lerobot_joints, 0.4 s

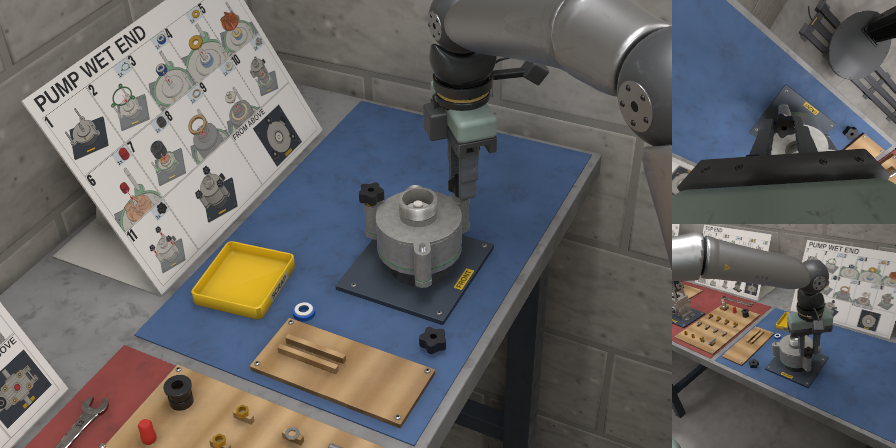R joints 31 22 -6 88 2 70 100, 471 -302 980, 0 1 -100, -68 74 1, 28. Torso joints 406. Camera 71 607 1714, 43 -65 -62, -87 -49 -8
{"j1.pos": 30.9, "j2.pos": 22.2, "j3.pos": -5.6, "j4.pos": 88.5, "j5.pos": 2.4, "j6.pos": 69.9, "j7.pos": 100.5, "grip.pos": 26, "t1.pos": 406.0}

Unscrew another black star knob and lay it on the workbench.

{"j1.pos": 34.0, "j2.pos": 21.9, "j3.pos": -1.3, "j4.pos": 88.8, "j5.pos": 0.6, "j6.pos": 69.2, "j7.pos": 74.8, "grip.pos": 0, "t1.pos": 406.0}
